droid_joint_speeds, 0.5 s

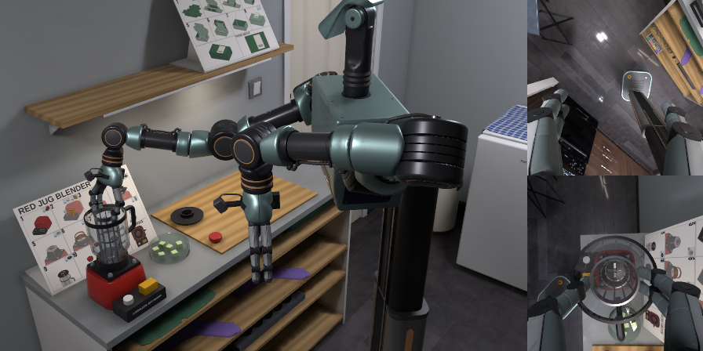R joints 60 4 40 16 -87 42, 732 -226 296, 22 22 -95, 72 -70 1, 60, tips 0 -40 145, 12 37 146, -12 37 146. L joints 13 121 139 -59 77 -48, 314 326 506, 0 0 -100, 0 -100 0, 126, tips 0 75 145, 12 -74 147, -12 -74 147. Torso joints 942. Base. Camera 374 1247 1158, -7 -88 -46, -100 9 -2

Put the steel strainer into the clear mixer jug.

[-0.01, 0.00, -0.03, 0.00, 0.03, -0.01, 0.64, 0.000, 0.000, 0.000, 0.000, 0.000, 0.000, 0.000, 0.000, 0.000, 0.00, 0.00, 0.00, 0.00, 0.00, 0.00, 0.00, 0.000, 0.000, 0.000, 0.000, 0.000, 0.000, 0.000, 0.000, 0.000, 0.000, 0.000, 0.000, 0.000]
